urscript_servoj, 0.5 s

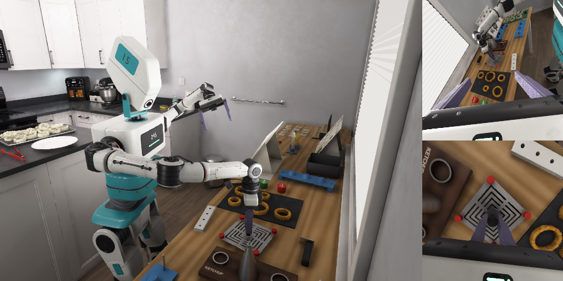R joints 90 12 -99 53 -85 83 -152, 598 -114 911, 0 -1 -100, -20 98 0, 28. L joints 89 98 -54 117 136 -74 123, 372 283 1228, 42 -69 -59, -90 -24 -37, 128. Torso joints 384. Base. Camera 684 -983 1566, -25 91 -32, 96 26 0
servoj([1.5705, 0.2164, -1.7294, 0.9187, -1.4774, 1.4488, -2.6443]) # right
rq_move(199) # right
servoj([1.5551, 1.7052, -0.9376, 2.0468, 2.3771, -1.2941, 2.1490]) # left
rq_move(0) # left
set_torso([0.384])
set_base([0.000, 0.000, 0.0000])

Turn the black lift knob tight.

servoj([1.5678, 0.2146, -1.7411, 0.9112, -1.4663, 1.4391, -1.5624]) # right
rq_move(255) # right
servoj([1.5548, 1.7028, -0.9370, 2.0457, 2.3756, -1.2945, 2.1505]) # left
